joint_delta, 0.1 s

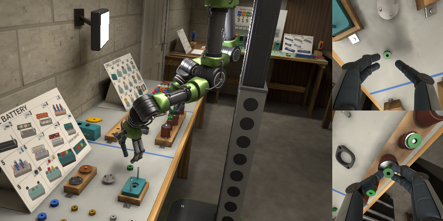R joints -59 -26 115 -14 -51 -158, 242 13 108, 0 0 -100, -74 -67 0, 15, tips 0 -16 145, 12 16 146, -12 14 146. L joints 57 -10 94 40 -82 91, 312 449 59, 0 -1 -100, 89 -46 0, 33, tips 0 26 145, 12 -24 147, -12 -24 147. Torso joints 836. Base. Camera -20 1394 648, 20 -91 -36, -97 -24 8

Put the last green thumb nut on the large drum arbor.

R501500498500502500485t500513495i500487495m500490496 L499514418508554455489t500496500i500505500m500505500 B500500500
